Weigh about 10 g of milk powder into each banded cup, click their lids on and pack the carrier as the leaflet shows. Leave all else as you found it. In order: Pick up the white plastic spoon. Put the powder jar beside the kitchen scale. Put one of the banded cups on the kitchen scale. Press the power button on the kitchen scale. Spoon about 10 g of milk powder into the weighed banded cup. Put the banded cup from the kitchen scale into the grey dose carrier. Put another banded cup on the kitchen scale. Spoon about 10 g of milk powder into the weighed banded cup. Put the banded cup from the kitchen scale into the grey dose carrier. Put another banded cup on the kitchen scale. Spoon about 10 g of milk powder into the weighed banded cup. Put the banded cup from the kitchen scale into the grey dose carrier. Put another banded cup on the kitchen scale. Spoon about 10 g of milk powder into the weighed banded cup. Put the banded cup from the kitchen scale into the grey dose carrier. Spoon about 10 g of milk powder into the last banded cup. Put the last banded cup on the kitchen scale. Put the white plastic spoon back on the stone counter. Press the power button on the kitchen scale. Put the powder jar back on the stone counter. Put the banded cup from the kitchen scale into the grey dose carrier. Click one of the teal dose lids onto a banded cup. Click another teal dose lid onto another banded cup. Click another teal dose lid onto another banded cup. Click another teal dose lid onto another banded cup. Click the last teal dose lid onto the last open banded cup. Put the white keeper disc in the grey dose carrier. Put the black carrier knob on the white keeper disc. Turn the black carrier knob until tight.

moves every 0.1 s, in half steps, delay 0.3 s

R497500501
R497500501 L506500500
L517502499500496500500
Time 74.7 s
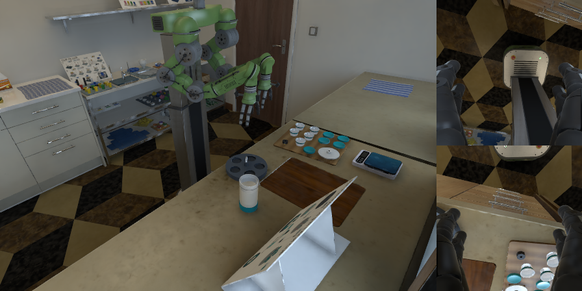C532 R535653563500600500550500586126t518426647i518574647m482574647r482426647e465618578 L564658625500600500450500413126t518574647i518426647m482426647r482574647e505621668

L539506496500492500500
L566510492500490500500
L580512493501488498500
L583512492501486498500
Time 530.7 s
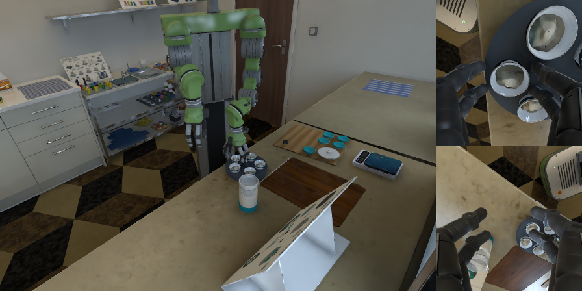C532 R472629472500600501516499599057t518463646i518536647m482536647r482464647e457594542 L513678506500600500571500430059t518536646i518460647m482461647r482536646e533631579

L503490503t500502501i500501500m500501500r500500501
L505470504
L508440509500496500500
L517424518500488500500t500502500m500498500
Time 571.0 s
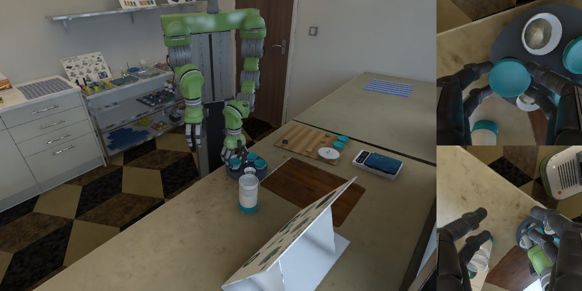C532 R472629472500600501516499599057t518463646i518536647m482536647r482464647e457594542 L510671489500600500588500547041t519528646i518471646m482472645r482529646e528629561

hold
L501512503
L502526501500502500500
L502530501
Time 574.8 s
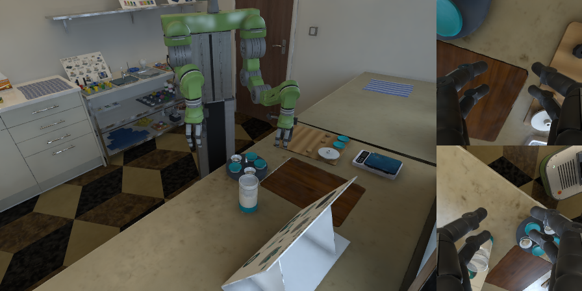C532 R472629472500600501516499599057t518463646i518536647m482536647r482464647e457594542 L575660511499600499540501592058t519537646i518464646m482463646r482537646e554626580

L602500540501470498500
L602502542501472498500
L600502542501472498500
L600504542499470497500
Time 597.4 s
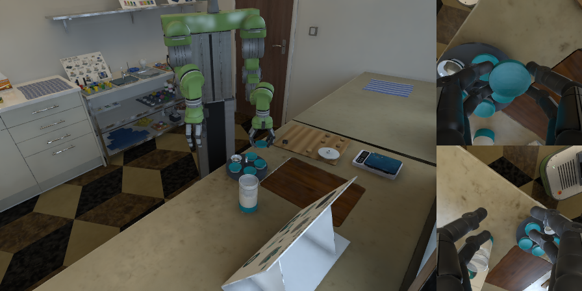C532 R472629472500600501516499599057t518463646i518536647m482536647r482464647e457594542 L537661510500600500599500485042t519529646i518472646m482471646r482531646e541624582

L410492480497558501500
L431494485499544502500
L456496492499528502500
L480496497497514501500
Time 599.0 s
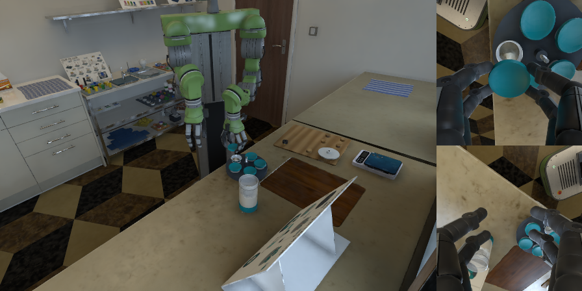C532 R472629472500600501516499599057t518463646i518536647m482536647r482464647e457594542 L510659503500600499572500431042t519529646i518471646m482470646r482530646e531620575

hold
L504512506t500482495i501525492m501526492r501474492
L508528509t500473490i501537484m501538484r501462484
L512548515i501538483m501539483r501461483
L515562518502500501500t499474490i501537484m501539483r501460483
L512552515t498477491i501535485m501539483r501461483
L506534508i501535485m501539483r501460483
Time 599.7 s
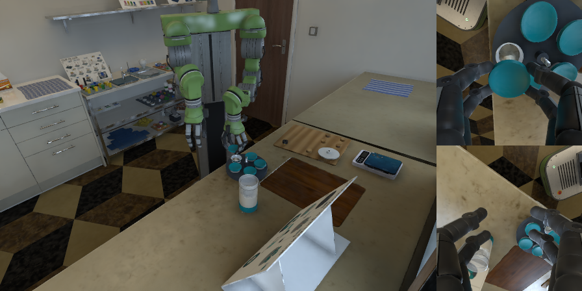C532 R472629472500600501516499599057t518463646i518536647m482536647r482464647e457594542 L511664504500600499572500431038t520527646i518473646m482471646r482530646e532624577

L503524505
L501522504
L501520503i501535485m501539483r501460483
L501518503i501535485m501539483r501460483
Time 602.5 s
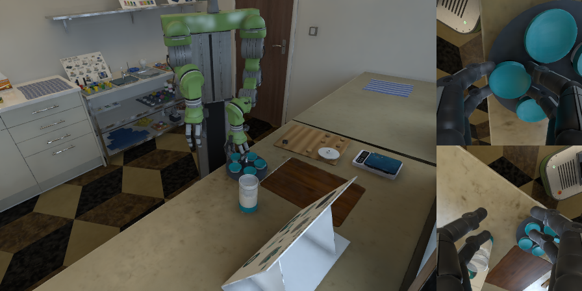C532 R472629472500600501516499599057t518463646i518536647m482536647r482464647e457594542 L513677507500600500572500431036t520526645i518474645m482471646r482531646e533631579

Lt500501500i500499500m500499500r500501500
Lt499503500i500497500m500497500r500503500
Lt499503500m500497500
Li500497499
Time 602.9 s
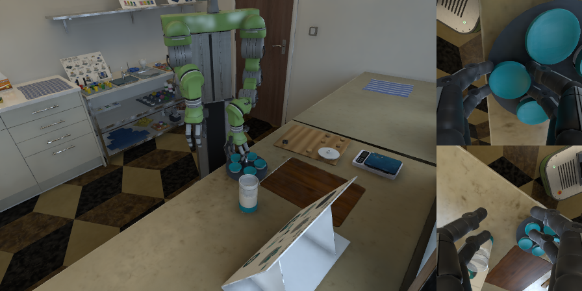C532 R472629472500600501516499599057t518463646i518536647m482536647r482464647e457594542 L513677507500600500572500431041t520529646i518471646m482468646r482533646e533631580

Lt500502500i500497500m500499500r500499500
Lt500502500
hold
Li500498500
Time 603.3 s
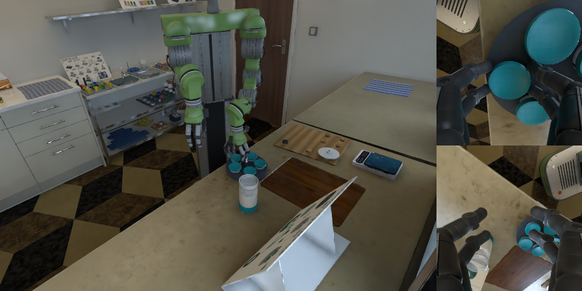C532 R472629472500600501516499599057t518463646i518536647m482536647r482464647e457594542 L513677507500600500572500431047t519532646i518469646m482466646r482536646e533631580

Lt499501500
hold
L501496503
L501482503
L503464505t500498500i500502500m500502500r500497500
L512448521500496500500t500496500i500504500m500504500r500495500
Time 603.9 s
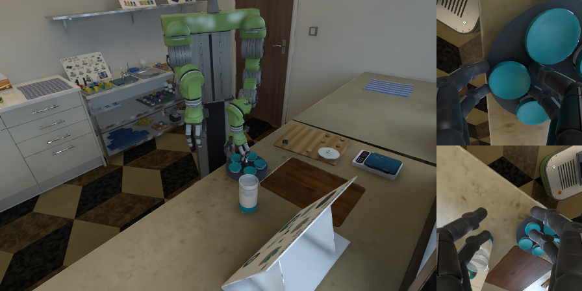C532 R472629472500600501516499599057t518463646i518536647m482536647r482464647e457594542 L513677507500600500572500431052t518534646i518465646m482466646r482534646e533631580

L530442535501490498500t500496500
L564460530501484498500t500496500i500504500m500504500r500495500
L594482516500478500500t500496500i500504500m500504500r500495500
L609494507502478501500i500504500m500504500
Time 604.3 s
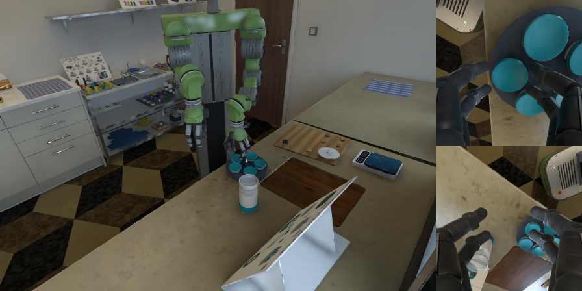C532 R472629471500600501516499599057t518463646i518536647m482536647r482464647e457594542 L516667510500600500574500433047t518531646i518468646m482468646r482531646e534627583

L613498502503478499500t500500501i500501500m500501500r500499500
L612498499501478498500t500494499i500511498m500510498r500489497
L612498499501478498500t500499500i500501500m500501500r500499500
L609496501501476498500t500494499i500508499m500508499r500492499
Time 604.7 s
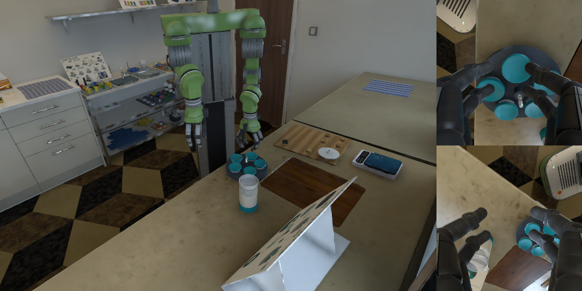C532 R472629472500600501516499599057t518463646i518536647m482536647r482464647e457594542 L538665512500600500584500446040t518527646i518472646m482472646r482526646e541626585

L609496503501476498500t500502501i500497501m500497501r500505501
L611496503499478497500r500504501
L611496501499478497500
L610498499501478498500
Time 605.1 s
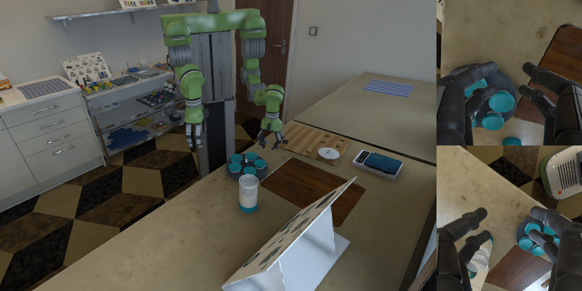C532 R472629472500600501516499599057t518463646i518536647m482536647r482464647e457594542 L559664511500600500591500459030t518523646i518477646m482477645r482521646e548625584

L610498499501478498500
L609496501499478497500
L609496503499478497500
L609496503499478497500
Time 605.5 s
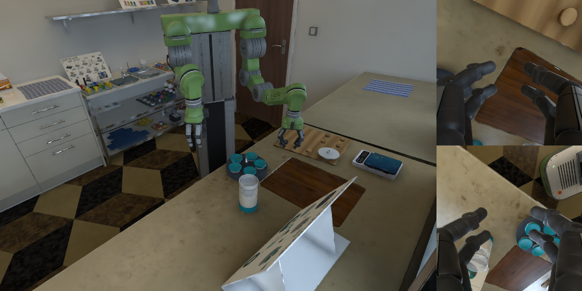C532 R472629472500600501516499599057t518463646i518536647m482536647r482464647e457594542 L584664511500600501597500475036t518526647i518474646m482474646r482525647e557623579

L609498501498478499500
L608500498499478497500
L600502497499480497500
L577502498499484497500
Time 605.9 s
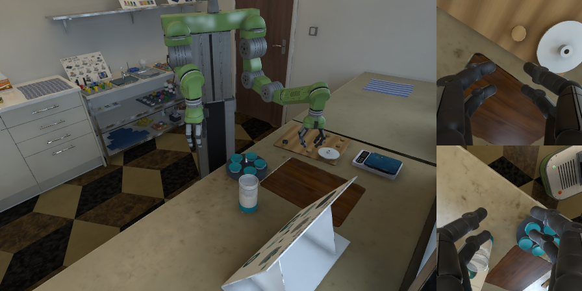C532 R472629472500600501516499599057t518463646i518536647m482536647r482464647e457594542 L608664511500600501600500492036t518526647i518474646m482474646r482526647e570620573

L549500497499490497500
L522500499
hold
Le494482504
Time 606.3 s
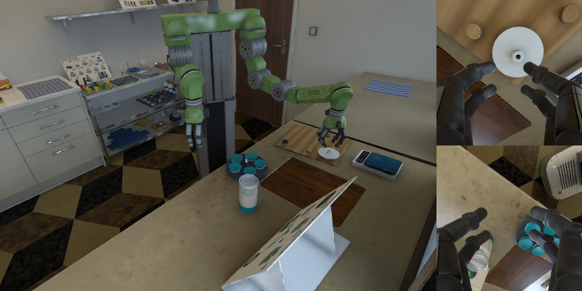C532 R472629472500600501516499599057t518463646i518536647m482536647r482464647e457594542 L627665510499600501600500505036t518526647i518474646m482474646r482526647e580617568

hold
Re501502496 Le497488501
hold
hold
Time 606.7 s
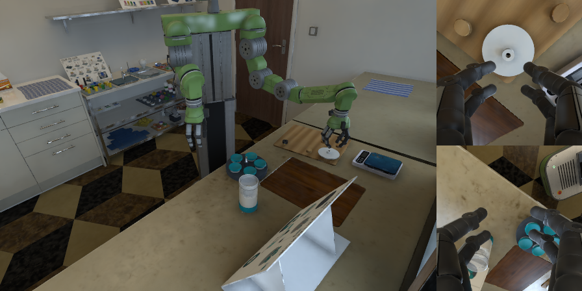C532 R472629472500600501516499599057t518463646i518536647m482536647r482464647e457594542 L629664510500600500600500506036t518526647i518474646m482474646r482526647e580616568

hold
hold
L495496503
L495494503
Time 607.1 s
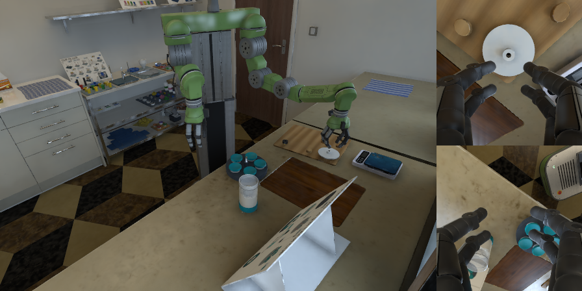C532 R472629472500600501516499599057t518463646i518536647m482536647r482464647e457594542 L629665509500600500600500506036t518526647i518474646m482474646r482526647e580615568

hold
L497498501
hold
hold
L497500503498506499500
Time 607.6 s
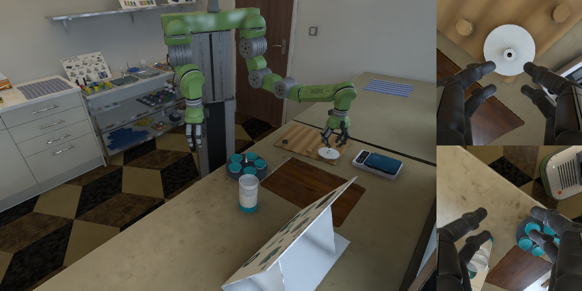C532 R472629472500600501516499599057t518463646i518536647m482536647r482464647e457594542 L628664509500600500600500506036t518526647i518474646m482474646r482526647e580615568

L497500503498514499500
L496500505500516500500
L494500504500516500500
L497500503500510500500
L497498501
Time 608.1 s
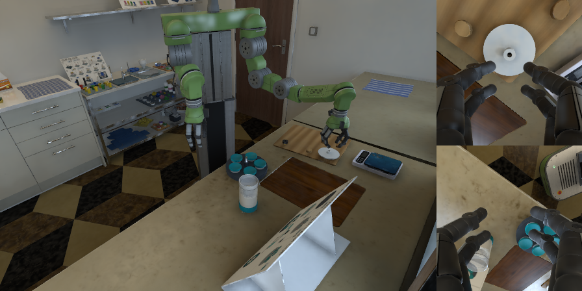C532 R472629472500600501516499599057t518463646i518536647m482536647r482464647e457594542 L628665509501600500600499499036t518526647i518474646m482474646r482526647e579615569

hold
hold
L497512501500504500500
L497528503499510502500
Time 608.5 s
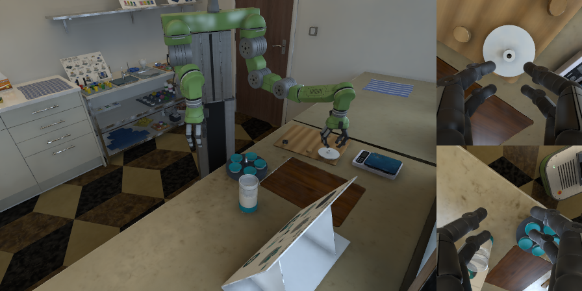C532 R472629472500600501516499599057t518463646i518536647m482536647r482464647e457594542 L628665510500600500600499493036t518526647i518474646m482474646r482526647e579615569

L497540503499510502500
L497546503500508500500
L497542501500506500500
L497530501
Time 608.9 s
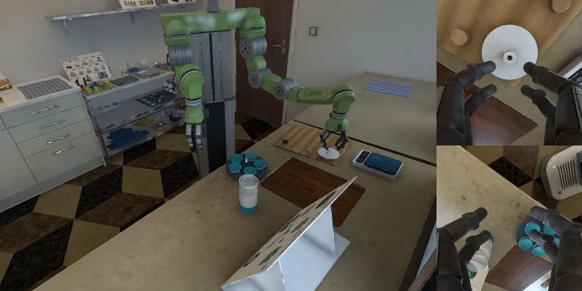C532 R472629472500600501516499599057t518463646i518536647m482536647r482464647e457594542 L628670510499600500599501488036t518526647i518474646m482474646r482526647e579617569

L497514501
L497504503
hold
Lt500497500i500502500m500502500r500497500
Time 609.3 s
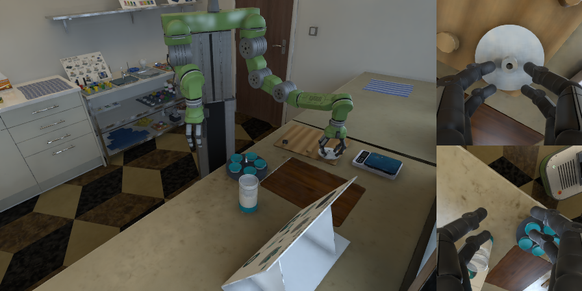C532 R472629472500600501516499599057t518463646i518536647m482536647r482464647e457594542 L628678510499600500599501485036t518526647i518474646m482474646r482526647e579620569

Lt500492500i500508500m500507500r500492500
Lt500488500i500511500m500511500r500488500
Lt500489500i500511500m500511500r500489500
Lt500495500i500505500m500504500r500495500
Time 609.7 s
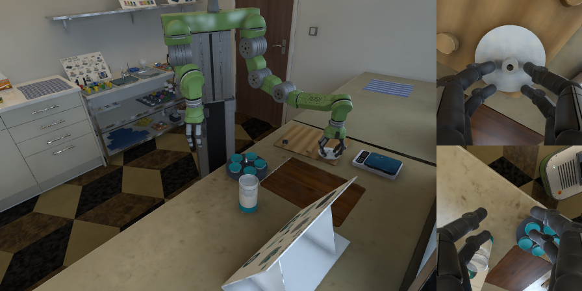C532 R472629472500600501516499599057t518463646i518536647m482536647r482464647e457594542 L627678510499600500599501486031t518523647i518476646m482476646r482523647e579620570

Lt500500499i500499500m500504501r500496500
Lt500494498i500507498m500504499r500495498
Lt500487495i500517493m500513494r500486494
Lt500482492i500526488m500521489r500479489
Lt500482492i500527487m500519490r500481490
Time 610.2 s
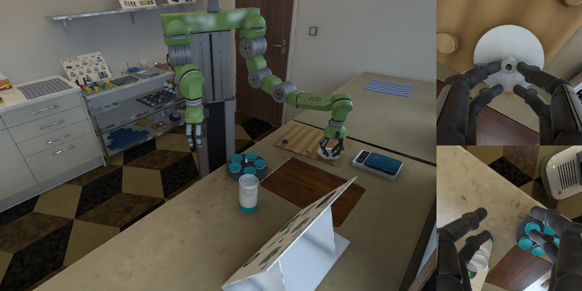C532 R472629472500600501516499599057t518463646i518536647m482536647r482464647e457594542 L628678510499600500599501486020t518517647i518481647m482485647r482513647e579620570

L497494501t500482492i500527488m500515493r500485492
L497482501t500487495i500520493m500508497r500492497
L499470502t500492497i500514496m500502500r500498500
L499462502
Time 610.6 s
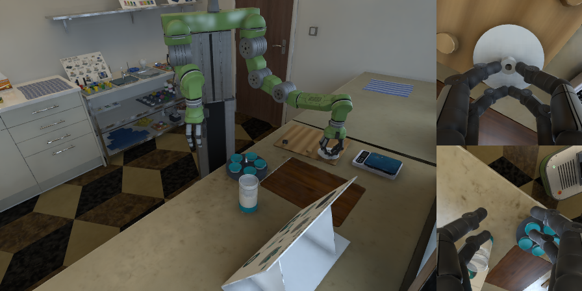C532 R472629472500600501516499599057t518463646i518536647m482536647r482464647e457594542 L627678510499600500599501486016t518514646i518483646m482493643r482504643e579620570

L497462503t500491497i500514495
L497474501
hold
hold
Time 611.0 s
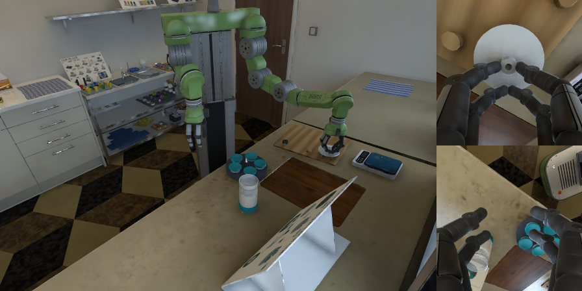C532 R472629472500600501516499599057t518463646i518536647m482536647r482464647e457594542 L628672510499600500599501486017t518515647i518482647m482492644r482505644e579618569

hold
Lt500492497i500513495m500502499r500498499
L497498503
hold
